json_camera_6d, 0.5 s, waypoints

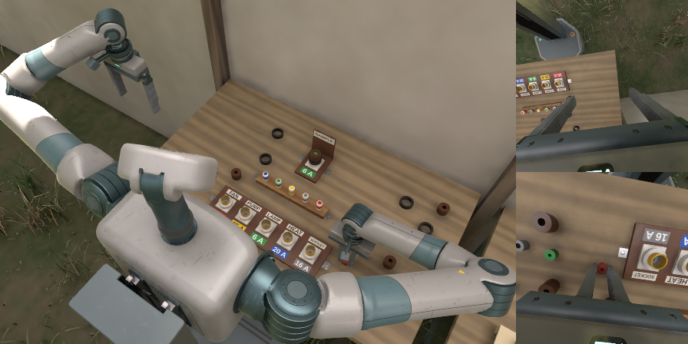R 278 276 1342, 4 57 82, -82 -44 35, 24. L -361 -219 1285, 4 57 82, -82 -44 35, 128. Base. Camera 1292, -4 -57 -82
{"right": {"position": [0.278, 0.276, 1.342], "rotation": [-0.564, 0.690, -0.454, -0.825, -0.443, 0.352], "gripper": 0.024}, "left": {"position": [-0.361, -0.219, 1.285], "rotation": [-0.564, 0.690, -0.454, -0.825, -0.441, 0.353], "gripper": 0.128}, "base": [0.000, 0.000, 0.000]}

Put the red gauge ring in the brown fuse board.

{"right": {"position": [0.242, 0.229, 1.308], "rotation": [-0.564, 0.690, -0.453, -0.825, -0.443, 0.352], "gripper": 0.000}, "left": {"position": [-0.360, -0.219, 1.285], "rotation": [-0.564, 0.690, -0.454, -0.825, -0.441, 0.354], "gripper": 0.128}, "base": [0.000, 0.000, 0.000]}
